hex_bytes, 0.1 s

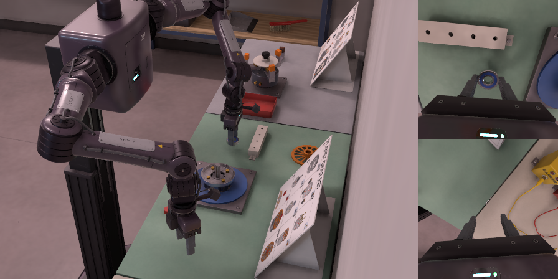R -81 1094 1049, 0 100 0, 45 0 -89, 56. L 72 1237 1733, 0 100 0, -29 0 -96, 48. Base. Camera 1289, -1 58 81, 100 2 0

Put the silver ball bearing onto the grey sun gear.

8008008008008008007E380C918771800800800A6B800800800
